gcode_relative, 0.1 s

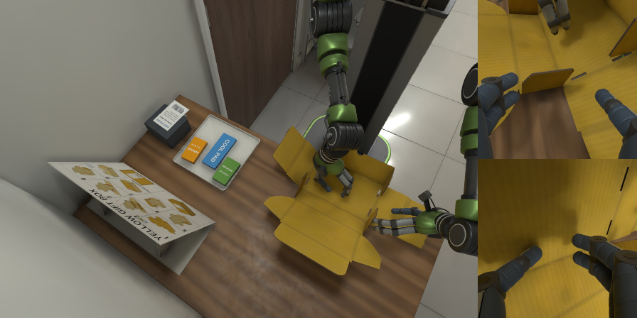R 494 85 31, 15 47 -87, -13 88 45, 35, tips 0 -27 145, 12 25 147, -12 25 147. L 519 246 78, 11 -72 -68, -82 33 -47, 89, tips 0 54 146, 12 -52 147, -12 -52 147. Base. Camera 930 103 979, -34 -32 -88, -55 83 -9

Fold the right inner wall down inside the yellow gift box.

T1 G91 G1 X0.3 Y0.1 Z-0.2 A0.0 B0.0 C0.0 S54.3
T2 G91 G1 X3.5 Y-2.6 Z-4.5 A-0.4 B0.9 C0.6 S96.2
T2 M100 (thumb) 0.0 1.0 0.0
T2 M100 (index) 0.0 -1.0 0.0
T2 M100 (middle) 0.0 -1.0 0.0
